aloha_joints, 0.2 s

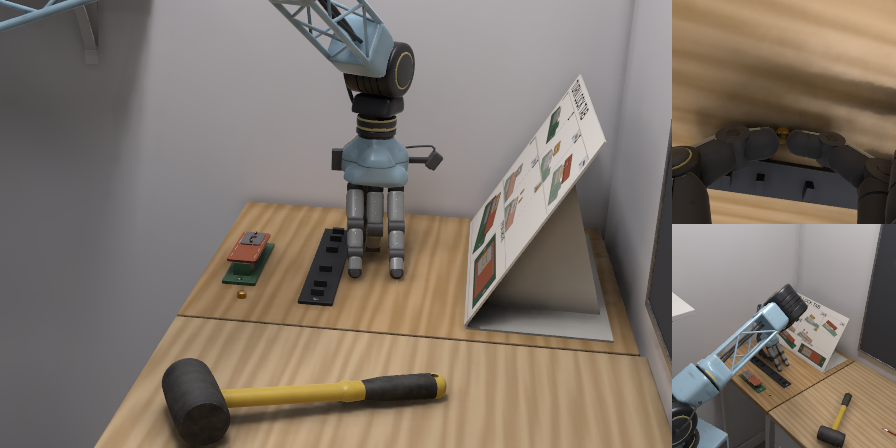R joints 17 65 50 84 124 -57 -32, 813 163 9, 1 0 -100, -17 -99 0, 5, tips 0 -16 158, 30 113 167, 0 12 160, -30 114 166. Torso joints 591. Camera 405 -1407 604, 21 92 -33, 98 -20 4
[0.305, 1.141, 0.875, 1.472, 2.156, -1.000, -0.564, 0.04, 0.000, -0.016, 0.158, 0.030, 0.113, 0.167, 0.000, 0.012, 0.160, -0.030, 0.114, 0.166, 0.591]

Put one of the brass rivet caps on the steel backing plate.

[0.308, 1.134, 0.880, 1.475, 2.160, -1.005, -0.566, 0.00, 0.000, -0.013, 0.156, 0.030, 0.112, 0.167, 0.000, 0.006, 0.158, -0.030, 0.106, 0.171, 0.591]
